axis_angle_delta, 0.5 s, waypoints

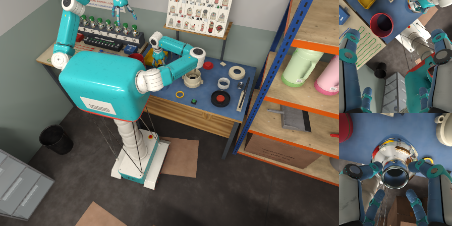R 388 -152 998, 1 -1 -100, -58 -81 0, 57, tips 0 -35 123, 35 0 123, 0 35 123, -35 0 123. L 379 33 1342, -1 0 -100, 0 -100 0, 126, tips 0 73 123, 73 0 123, 0 -73 123, -73 0 123. Base. Camera -633 -616 2019, 52 22 -82, 30 -95 -6

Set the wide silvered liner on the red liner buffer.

right position: -0.1 0.0 -2.1; gripper: 5.2; thumb: 0.0 0.3 0.0; index: -0.2 0.0 0.0; middle: 0.0 -0.2 0.0; ring: 0.3 0.0 0.0
